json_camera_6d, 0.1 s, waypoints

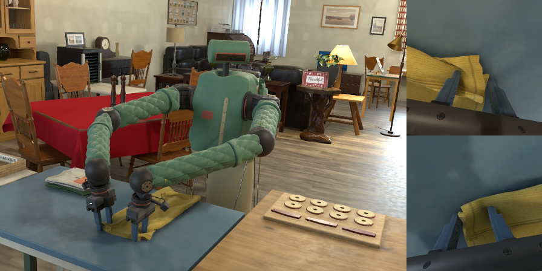R -360 321 1582, 5 96 29, 45 -28 85, 46. L -223 345 1522, -10 93 36, -45 28 -85, 46. Base. Camera 746, 6 -97 -25
{"right": {"position": [-0.360, 0.321, 1.582], "rotation": [-0.893, -0.085, 0.442, 0.447, -0.284, 0.848], "gripper": 0.046}, "left": {"position": [-0.223, 0.345, 1.522], "rotation": [0.887, 0.246, -0.391, -0.451, 0.277, -0.849], "gripper": 0.046}, "base": [0.000, 0.000, 0.000]}

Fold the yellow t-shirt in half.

{"right": {"position": [-0.358, 0.319, 1.588], "rotation": [-0.893, -0.079, 0.444, 0.447, -0.274, 0.851], "gripper": 0.028}, "left": {"position": [-0.221, 0.344, 1.528], "rotation": [0.891, 0.249, -0.380, -0.442, 0.284, -0.851], "gripper": 0.028}, "base": [0.000, 0.000, -0.001]}
